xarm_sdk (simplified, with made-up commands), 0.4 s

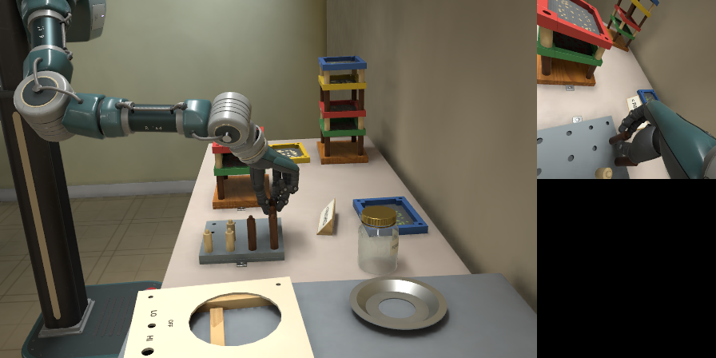R 481 -403 72, 0 0 -100, 76 65 0, 10, tips 15 34 125, 24 60 125, 6 57 125, -10 40 66, -21 39 60. Base. Camera 414 -1373 469, 6 94 -33, 100 -8 -4
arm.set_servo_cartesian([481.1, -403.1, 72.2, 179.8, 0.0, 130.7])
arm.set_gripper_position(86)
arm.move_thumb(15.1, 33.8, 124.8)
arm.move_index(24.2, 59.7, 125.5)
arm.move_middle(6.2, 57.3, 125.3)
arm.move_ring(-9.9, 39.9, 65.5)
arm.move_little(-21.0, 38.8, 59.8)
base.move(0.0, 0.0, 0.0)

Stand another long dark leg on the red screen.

arm.set_servo_cartesian([480.9, -403.2, 94.9, 179.8, 0.0, 130.7])
arm.set_gripper_position(0)
arm.move_thumb(18.0, 58.5, 114.5)
arm.move_index(22.0, 48.2, 121.0)
arm.move_middle(5.2, 46.8, 119.7)
arm.move_ring(-9.9, 40.4, 63.0)
arm.move_little(-21.0, 38.8, 57.8)
base.move(-0.1, 0.0, 0.0)
